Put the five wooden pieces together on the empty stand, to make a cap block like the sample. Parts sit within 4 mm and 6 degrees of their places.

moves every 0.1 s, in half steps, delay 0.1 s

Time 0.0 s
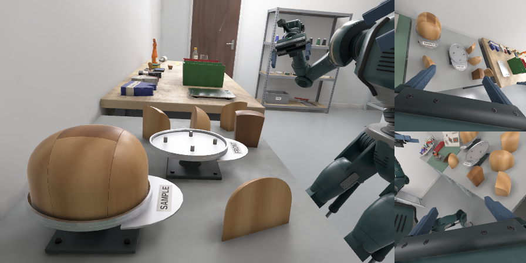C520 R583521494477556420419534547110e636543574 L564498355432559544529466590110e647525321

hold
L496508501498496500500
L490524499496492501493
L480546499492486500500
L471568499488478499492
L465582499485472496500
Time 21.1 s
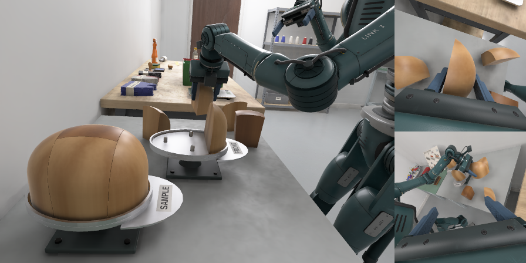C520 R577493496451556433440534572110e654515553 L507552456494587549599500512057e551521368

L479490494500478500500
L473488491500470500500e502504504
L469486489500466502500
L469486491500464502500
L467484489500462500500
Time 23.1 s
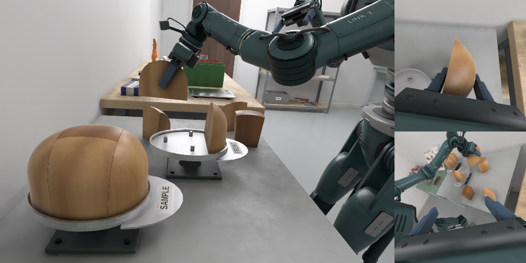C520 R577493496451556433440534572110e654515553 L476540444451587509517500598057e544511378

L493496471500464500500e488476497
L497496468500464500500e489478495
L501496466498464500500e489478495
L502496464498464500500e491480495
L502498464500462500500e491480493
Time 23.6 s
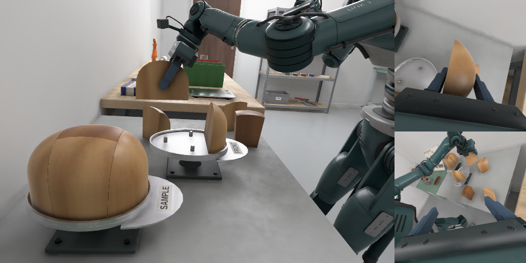C520 R577493496451556433440534572110e654515553 L474539435451587491483500599057e541505377

L502498464500462498500e493478493
L504498463500464498500e491478495
L505498465500464500500e493478495
L505500465500464500500e494480497
L507502465500464500500e492480499
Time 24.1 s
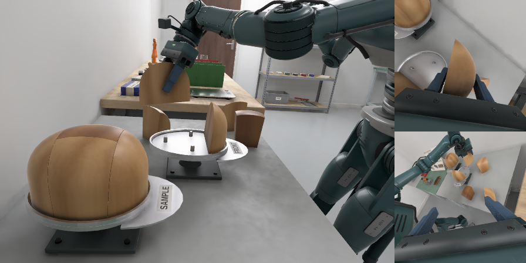C520 R577493496451556433440534572110e654515553 L475539425457587475450500587057e539500375

L507504467498464500500e494482501
L507506469500464500500e494484503
L507508469500464500500e496486502
L507512469500464498500e498494504
L509514471500464498500e499496506
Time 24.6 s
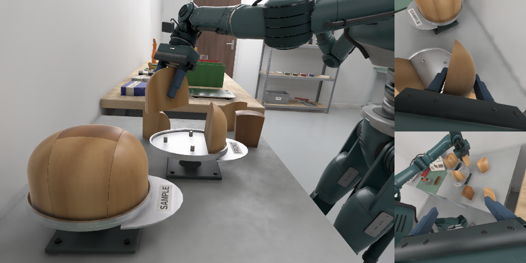C520 R577493496451556433440534572110e654515553 L477542415469587461421500562057e537495375

L509516473500464500500e497492506
L509514473498464500500
L509516473498464500500
L510518475500464500500
L510516475500464500500
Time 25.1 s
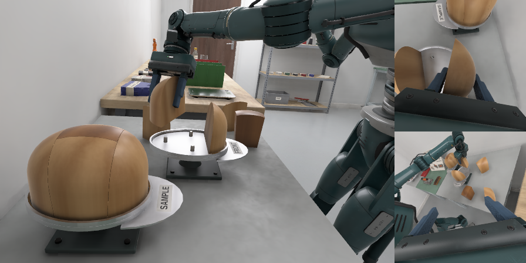C520 R577493496451556433440534572110e654515553 L479547408485587453405500531057e537495377

L510516475500464500500
L510516477500466500500
L508512481500472500500
L507508485500480500500
L505504491500486500500
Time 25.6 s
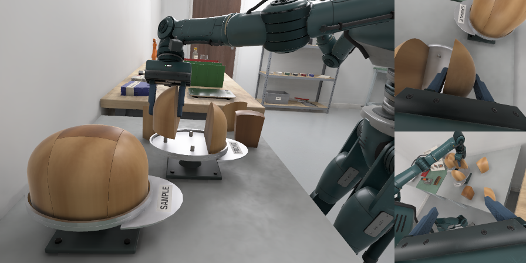C520 R577493496451556433440534572110e654515553 L481551402499587451400500501057e538497378

L501500494498492500500
L500500498500496500500
L500498500500498500500
L502498500
hold
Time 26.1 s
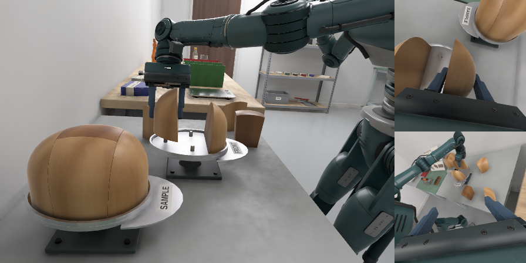C520 R577493496451556433440534572110e654515553 L482552400502587451400500495057e538497379

hold
L500498500
L500500500
L498506500
L498514500500498498500
L500516502
L500516502
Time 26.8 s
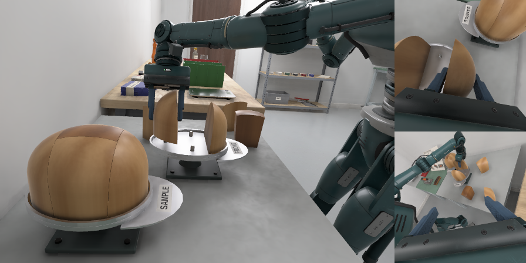C520 R577493496451556433440534572110e654515553 L481554400503587451400500495057e538498380

L500516500
L500516500
L500514500
L500512500
L500506500
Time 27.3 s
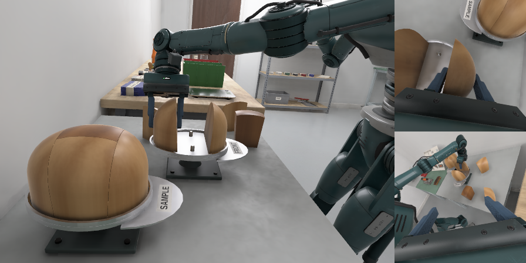C520 R577493496451556433440534572110e654515553 L481558400504587451400501494057e539499382

hold
hold
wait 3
L502496500
hold
hold
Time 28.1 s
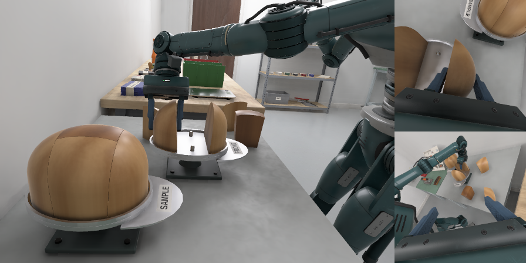C520 R577493496451556433440534572110e654515553 L481559400503587451400501494057e539500382

hold
L500500500500500500519
hold
hold
hold
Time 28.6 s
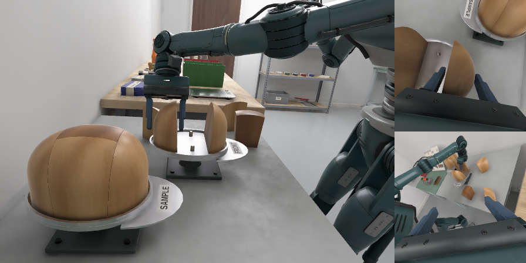C520 R577493496451556433440534572110e654515553 L481559400503587451400500494072e539500382

hold
hold
L501486508
L500468518
L497448530
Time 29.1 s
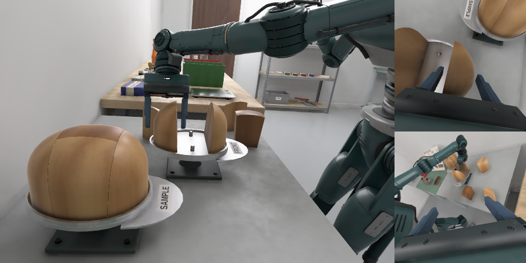C520 R577493496451556433440534572110e654515553 L481557402503587451400500494076e539499382

L498438538
L498432540
L498434538500504500500
L499452530500512500500
L498468520500520500500
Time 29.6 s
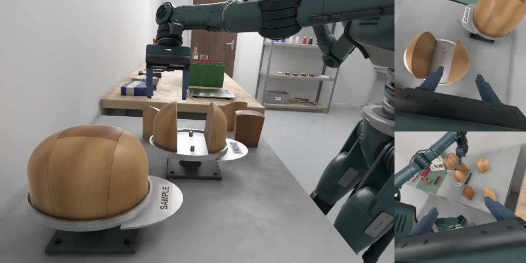C520 R577493496451556433440534572110e654515553 L481542410502587451400500495076e537491389

L497480512498528500500
L495486513498534500500
L495488513498536500500
L497488512498536500500e495488474
L497488512498536500500e495486474
